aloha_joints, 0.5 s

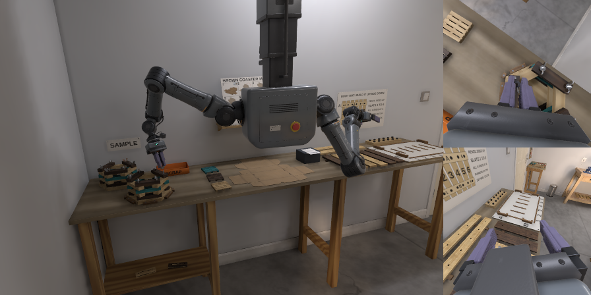R joints -23 19 57 138 4 -75 13, 258 -693 276, 36 -86 -36, -85 -46 25, 94. L joints 8 124 -48 111 -70 36 122, 139 574 159, -40 -24 -88, -52 85 1, 14. Torso joints 518. Base. Camera -1219 447 620, 95 -14 -28, -15 -99 -5
[0.143, 2.157, -0.829, 1.934, -1.217, 0.631, 2.122, 0.15, -0.403, 0.323, 0.989, 2.406, 0.072, -1.304, 0.218, 1.00, 0.518, 0.000, 0.000, 0.000]

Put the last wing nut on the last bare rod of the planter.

[0.153, 2.134, -0.842, 1.938, -1.204, 0.625, 2.164, 0.08, -0.401, 0.322, 0.990, 2.406, 0.071, -1.305, 0.218, 1.00, 0.518, 0.000, 0.000, 0.000]
